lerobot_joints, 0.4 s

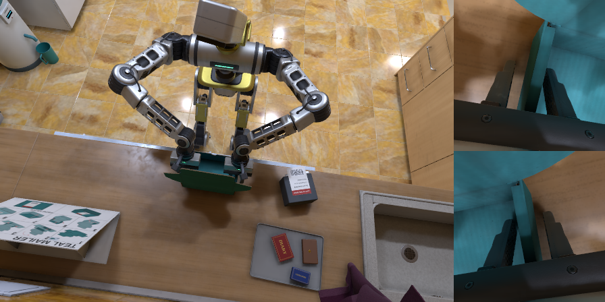R joints 113 24 -123 99 -99 56 78, 534 -94 24, 45 1 -90, 2 -100 0, 34. L joints 113 27 -123 101 -101 57 78, 530 115 24, 44 0 -90, 1 -100 0, 35. Torso joints 372. Base. Camera 836 63 1120, -37 0 -93, -14 99 5
{"right_j1.pos": 113.1, "right_j2.pos": 23.5, "right_j3.pos": -122.9, "right_j4.pos": 98.5, "right_j5.pos": -99.2, "right_j6.pos": 56.4, "right_j7.pos": 77.9, "right_grip.pos": 31, "left_j1.pos": 113.3, "left_j2.pos": 27.3, "left_j3.pos": -123.0, "left_j4.pos": 101.0, "left_j5.pos": -100.6, "left_j6.pos": 57.2, "left_j7.pos": 78.2, "left_grip.pos": 32, "t1.pos": 371.9, "forward.pos": 0.0, "left.pos": 0.0, "turn_left.pos": 0.0}

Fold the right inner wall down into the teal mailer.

{"right_j1.pos": 117.3, "right_j2.pos": 23.9, "right_j3.pos": -120.4, "right_j4.pos": 98.7, "right_j5.pos": -94.9, "right_j6.pos": 59.6, "right_j7.pos": 75.3, "right_grip.pos": 31, "left_j1.pos": 119.8, "left_j2.pos": 28.6, "left_j3.pos": -121.0, "left_j4.pos": 100.9, "left_j5.pos": -93.0, "left_j6.pos": 61.0, "left_j7.pos": 73.3, "left_grip.pos": 32, "t1.pos": 370.1, "forward.pos": 0.0, "left.pos": -0.1, "turn_left.pos": 0.0}
